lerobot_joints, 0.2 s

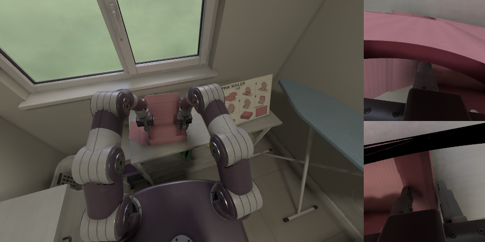R joints -11 42 21 80 8 34 3, 512 -85 54, 3 8 -100, 2 -100 -8, 44. L joints -7 40 19 81 -1 39 8, 512 136 71, 1 1 -100, 1 -100 -1, 0. Torso joints 638. Base. Camera 14 -11 758, 62 -9 -78, -14 -99 0
{"right_j1.pos": -10.8, "right_j2.pos": 41.9, "right_j3.pos": 20.9, "right_j4.pos": 80.4, "right_j5.pos": 7.9, "right_j6.pos": 34.4, "right_j7.pos": 3.1, "right_grip.pos": 47, "left_j1.pos": -6.9, "left_j2.pos": 40.4, "left_j3.pos": 19.3, "left_j4.pos": 81.2, "left_j5.pos": -0.8, "left_j6.pos": 38.8, "left_j7.pos": 8.0, "left_grip.pos": 0, "t1.pos": 638.5, "forward.pos": 0.0, "left.pos": 0.0, "turn_left.pos": 0.0}

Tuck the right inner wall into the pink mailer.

{"right_j1.pos": -13.2, "right_j2.pos": 45.3, "right_j3.pos": 20.6, "right_j4.pos": 78.3, "right_j5.pos": -2.9, "right_j6.pos": 34.2, "right_j7.pos": 14.7, "right_grip.pos": 42, "left_j1.pos": -6.9, "left_j2.pos": 41.6, "left_j3.pos": 19.6, "left_j4.pos": 80.7, "left_j5.pos": -0.6, "left_j6.pos": 38.1, "left_j7.pos": 7.8, "left_grip.pos": 0, "t1.pos": 637.6, "forward.pos": 0.0, "left.pos": -0.1, "turn_left.pos": 0.0}
